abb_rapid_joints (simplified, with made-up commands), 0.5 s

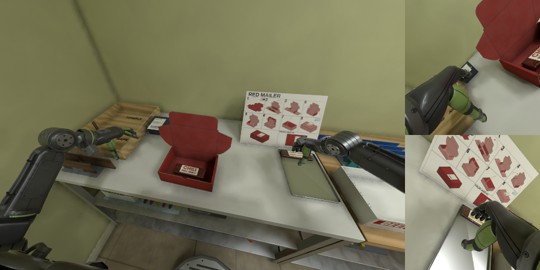R joints 76 59 -84 88 60 -51 40, 591 -347 90, 3 1 -100, 100 -3 3, 67, tips 15 6 124, 21 88 125, 4 87 125, -12 88 122, -28 90 109. L joints -2 52 25 112 70 -70 -13, 451 418 152, 25 -8 -97, -92 29 -26, 96, tips 15 12 123, 21 -104 125, 4 -106 126, -13 -106 121, -28 -103 103. Torso joints 453. Base. Camera 105 16 580, 74 14 -66, 18 -98 0
T_ROB_R: MoveAbsJ [75.9,59.4,-84.3,87.8,59.8,-50.8,40.1], v10, fine, tool0;
T_ROB_R: g_MoveTo 66.6;
T_ROB_R: Set_thumb [14.9,6.0,124.1];
T_ROB_R: Set_index [20.9,87.8,125.3];
T_ROB_R: Set_middle [3.9,87.4,125.0];
T_ROB_R: Set_ring [-12.5,88.3,121.7];
T_ROB_R: Set_little [-27.5,90.3,108.9];
T_ROB_L: MoveAbsJ [-2.1,52.5,25.3,111.8,69.9,-69.7,-12.7], v10, fine, tool0;
T_ROB_L: g_MoveTo 96.0;
T_ROB_L: Set_thumb [14.9,12.4,122.9];
T_ROB_L: Set_index [21.1,-104.4,124.7];
T_ROB_L: Set_middle [4.2,-106.0,125.5];
T_ROB_L: Set_ring [-12.9,-106.3,121.5];
T_ROB_L: Set_little [-27.6,-102.9,103.0];
Set_torso [452.6];
Set_base [0.0,0.0,0.0];

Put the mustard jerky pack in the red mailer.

T_ROB_R: MoveAbsJ [76.4,47.3,-80.1,50.7,80.1,-47.0,5.7], v300, fine, tool0;
T_ROB_R: g_MoveTo 67.0;
T_ROB_R: Set_thumb [14.9,5.8,124.0];
T_ROB_R: Set_index [20.9,88.2,125.2];
T_ROB_R: Set_middle [3.9,87.3,125.0];
T_ROB_R: Set_ring [-12.4,88.0,121.7];
T_ROB_R: Set_little [-27.6,90.2,108.9];
T_ROB_L: MoveAbsJ [-2.3,52.5,25.6,112.0,69.9,-69.8,-12.7], v10, fine, tool0;
T_ROB_L: Set_thumb [15.0,11.6,123.5];
T_ROB_L: Set_index [21.1,-105.8,124.5];
T_ROB_L: Set_middle [4.3,-106.2,125.5];
T_ROB_L: Set_ring [-12.8,-105.8,121.7];
T_ROB_L: Set_little [-27.9,-104.9,102.5];
